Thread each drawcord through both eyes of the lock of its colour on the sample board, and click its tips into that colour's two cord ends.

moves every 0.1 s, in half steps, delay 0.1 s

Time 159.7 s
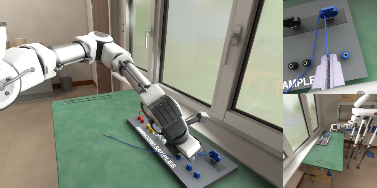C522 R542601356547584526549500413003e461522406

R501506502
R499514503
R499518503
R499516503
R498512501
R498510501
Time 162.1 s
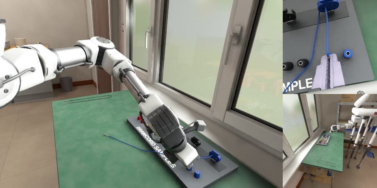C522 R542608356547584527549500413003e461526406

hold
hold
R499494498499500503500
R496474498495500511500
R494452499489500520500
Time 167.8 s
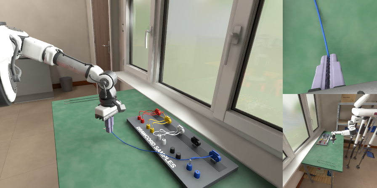C522 R469611402500600500452500412003e383519405

R573494433500464500500e580512533
R582492425500460500500e597512533
R584490421500456500500e604516529
R586492420500456500500e608520523
R586490420500456500500e617520515
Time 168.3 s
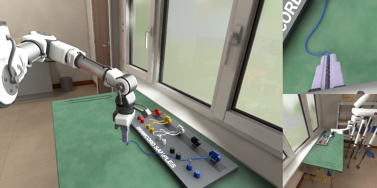C522 R489609384500600500485500401003e405523413

R586492420500456500500e617522508
R586492420500456500500e620518498
R588492423500456500500e619518490
R591490428502456499500e617514481
R598494445499458498500e610514474
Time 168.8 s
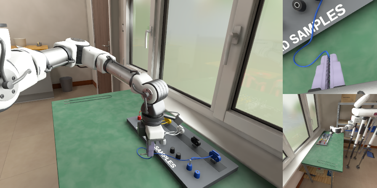C522 R515606361499600500528500404003e443529412

R605494470499464498500
R598502499500476500500
R590508526502486499500
R589506546501490497500e546506479
R592504554501494497500
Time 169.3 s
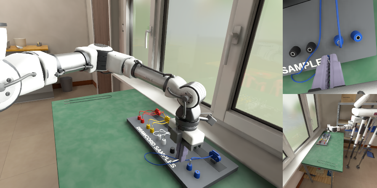C522 R538606360499600500547500412003e460532407

R589504553
R581504549
R583502550e549504469
R589500553502500499500e561502458
R593500548
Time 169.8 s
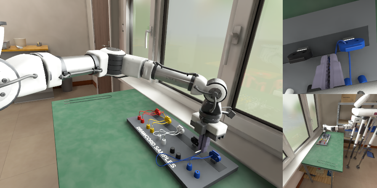C522 R561607373500600500549500413003e473534400

R591502535
R579502502
R560502471
R530504455
R507508457e509498489
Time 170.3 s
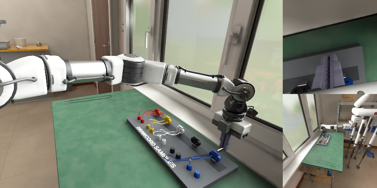C522 R580607374500600500549500413003e490537385

R496506473
hold
hold
hold
R494500499
R491500497
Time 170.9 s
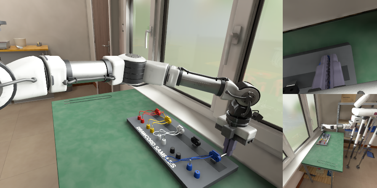C522 R580608369500600500549500413003e491537383

R489500495
R489502495
R488502493
R486500493
R482500491
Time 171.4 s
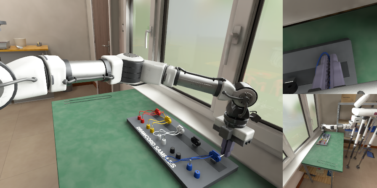C522 R577608368501600500549500413003e489537386

R479500487
R479500487
R479500490
R486500493
hold
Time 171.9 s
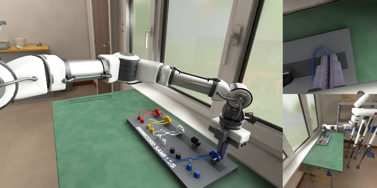C522 R572608365501600500549500413003e486536389

hold
hold
R500500500500500500511
hold
hold
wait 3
